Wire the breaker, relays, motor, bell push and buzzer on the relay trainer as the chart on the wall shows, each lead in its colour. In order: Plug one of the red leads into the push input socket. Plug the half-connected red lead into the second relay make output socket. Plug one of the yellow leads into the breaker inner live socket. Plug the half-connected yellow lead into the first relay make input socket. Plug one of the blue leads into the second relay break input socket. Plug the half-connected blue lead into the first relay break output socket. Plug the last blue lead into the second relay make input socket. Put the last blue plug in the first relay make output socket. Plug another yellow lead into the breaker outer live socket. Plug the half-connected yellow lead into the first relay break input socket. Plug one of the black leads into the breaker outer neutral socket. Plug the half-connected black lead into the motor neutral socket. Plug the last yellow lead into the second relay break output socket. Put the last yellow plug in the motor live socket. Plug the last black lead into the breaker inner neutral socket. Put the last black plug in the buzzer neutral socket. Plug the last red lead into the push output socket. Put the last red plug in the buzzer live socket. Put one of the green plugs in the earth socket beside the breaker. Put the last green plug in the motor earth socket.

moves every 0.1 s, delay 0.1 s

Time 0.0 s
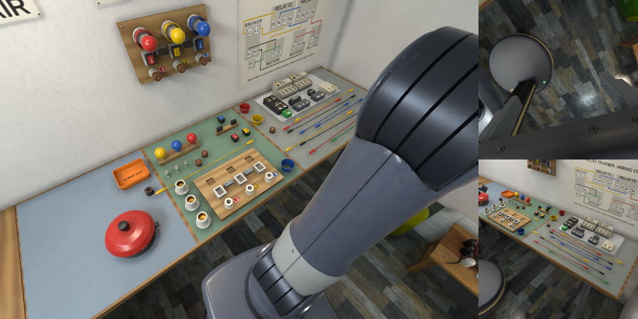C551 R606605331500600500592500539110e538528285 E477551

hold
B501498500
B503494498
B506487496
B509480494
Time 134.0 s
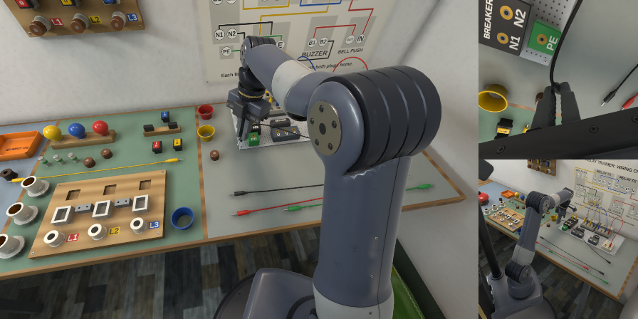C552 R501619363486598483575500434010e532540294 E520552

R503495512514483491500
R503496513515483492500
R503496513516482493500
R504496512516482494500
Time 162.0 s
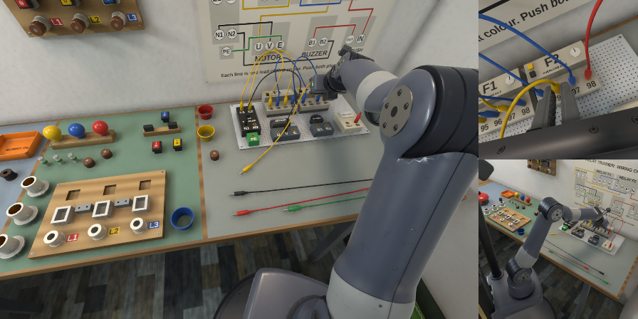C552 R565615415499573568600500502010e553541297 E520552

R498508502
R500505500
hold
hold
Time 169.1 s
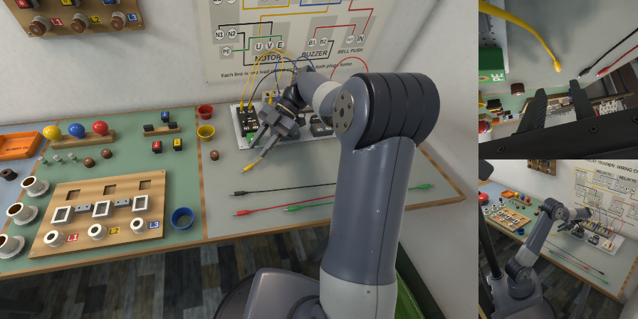C552 R511624353443565449566500425034e545548307 E520552

R492513489500502500500
R491515489
R492515490501502500500
R494514493
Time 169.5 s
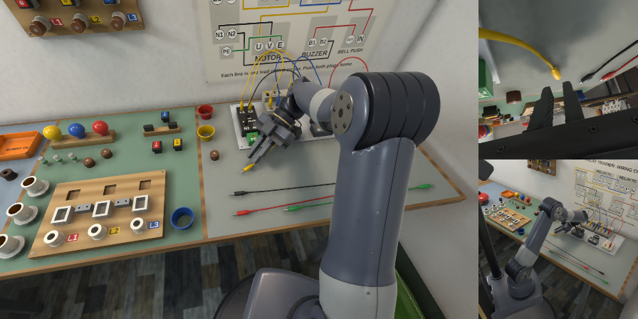C552 R507630349441564451564500423016e543547306 E520552

R496511495
R498508497
R499505498
R500502499
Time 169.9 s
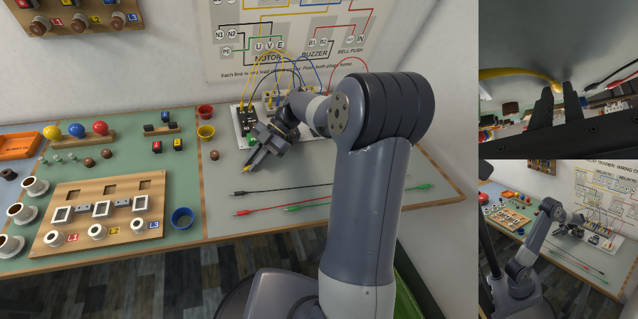C552 R505635347440564452563500422016e543547307 E520552

hold
R501501499500500500484
hold
hold
hold
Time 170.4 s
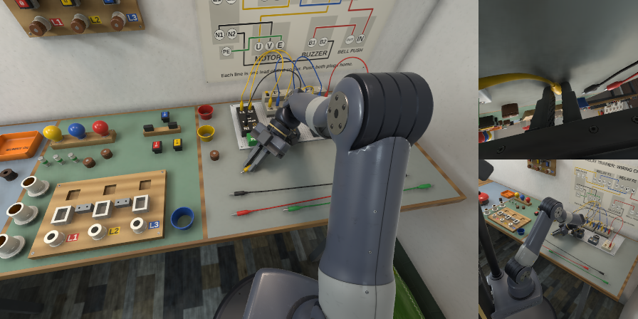C552 R505635347440564451563500422011e543548307 E520552

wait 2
R500497500
R500492501
R501484501501499498500
R502476500503497496500
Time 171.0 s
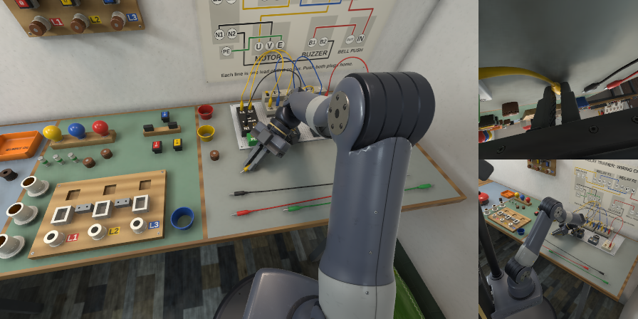C552 R505634347440564452563500422010e543547306 E520552

R503468500506494494500
R503463500508492491500
R502459500511489488500
R502458500514487487500
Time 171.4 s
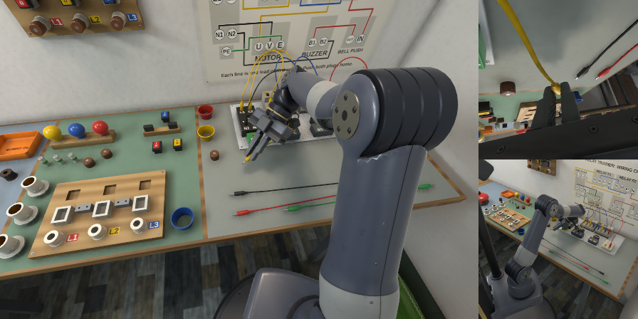C552 R506621348451573453569500428010e541542299 E520552

R503458500516487487500
R504458501517487488500
R506458503517486488500
R508460505517486489500
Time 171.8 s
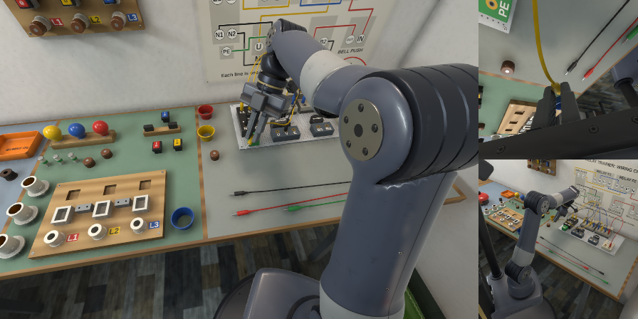C552 R507603348475590465582501443010e537535287 E520552

R512465508518487490500
R516470511519487491500
R519482515519486492500
R522495519520486493500
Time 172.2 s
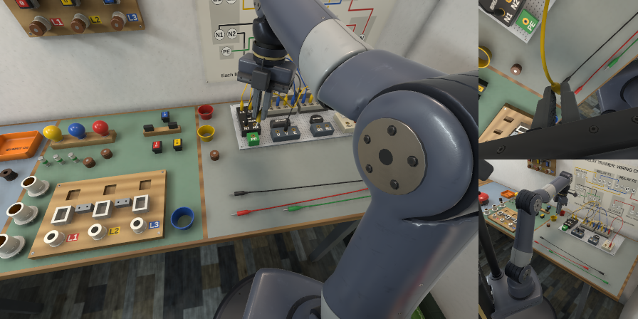C552 R512587352495599489592500461010e537531277 E520552

R524510520521487494500
R523521519521487495500
R521528518521487496500
R519532516521487497500
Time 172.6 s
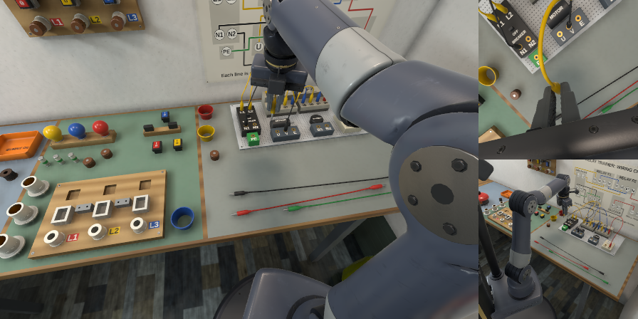C552 R520589360503599515598500478010e540528268 E520552

R517533514521487498500
R514532512520487499500
R511532512518488501500
R509532512516490502500
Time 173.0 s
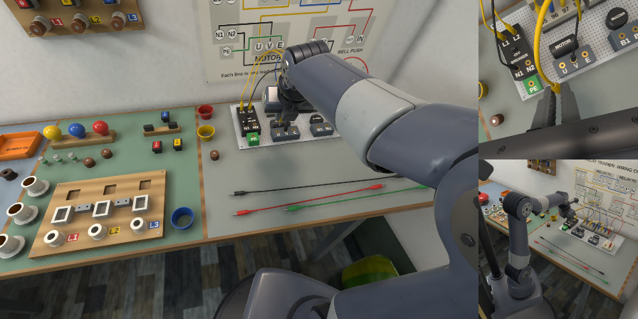C552 R528604368500588548600499501010e543526261 E520552

R507530513512494501500
R504526515507496501500
R500518516503498501500
R499510515
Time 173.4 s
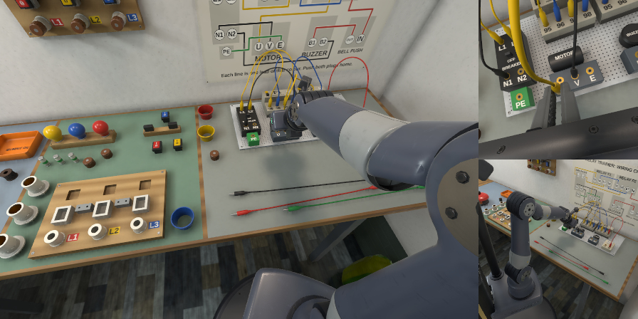C552 R531616373493578562599500512010e543527266 E520552

R498505511501500500500
R499503506
R500500502
hold
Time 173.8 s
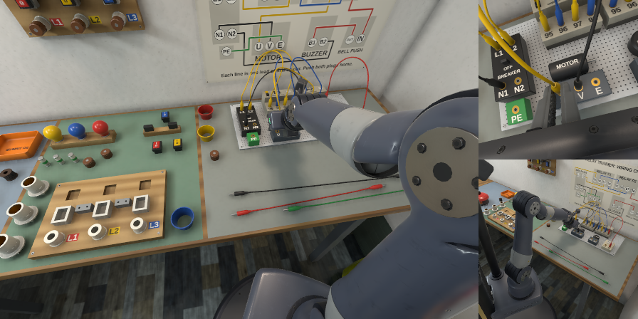C552 R530621379491577564599500514010e543529272 E520552

hold
hold
R501501500499500500500
R501503499
R501504499
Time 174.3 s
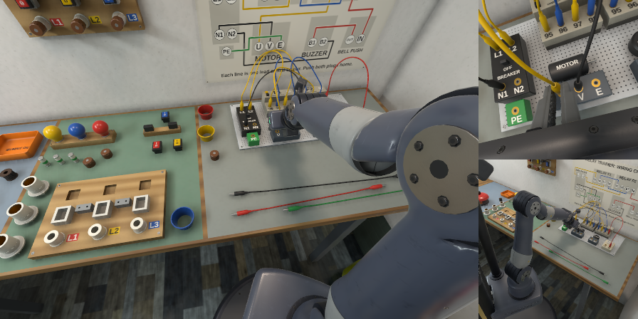C552 R530621380492577563599500514010e542529272 E520552

R501504499
R500504500
R500503500
hold
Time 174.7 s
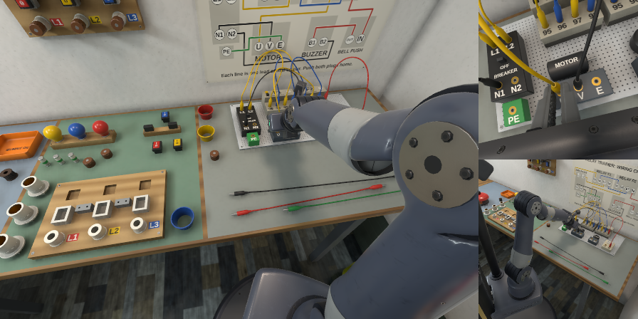C552 R530623380492577563599500513010e542529273 E520552

hold
R501506500
R501511500
R501514500
R500516500
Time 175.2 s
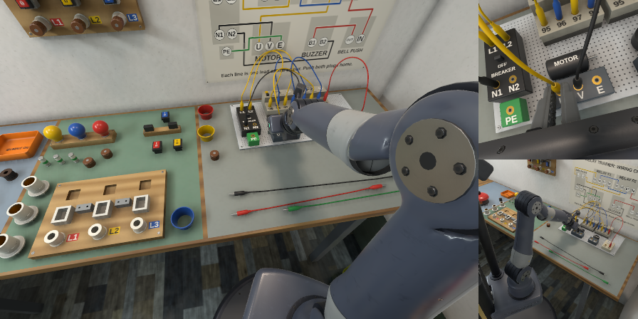C552 R530625380491577563599500514010e542529275 E520552

R500516500
R501515499
R501513499
R501509499
